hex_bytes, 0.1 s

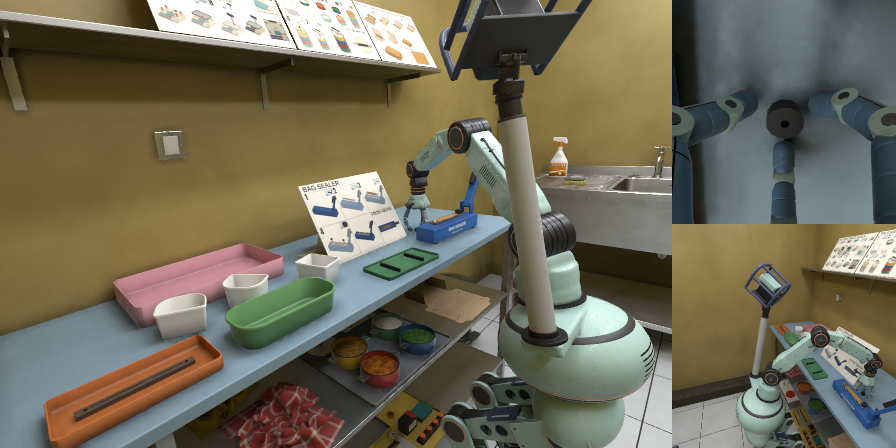R 324 418 1429, 0 100 0, -37 0 93, 43, tips 0 -30 147, 25 14 146, -26 14 147. Base. Camera 435, -2 25 97, 100 7 0

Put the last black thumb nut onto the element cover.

800800800800800800BAB8008478007C07E280183B7E0800800800800
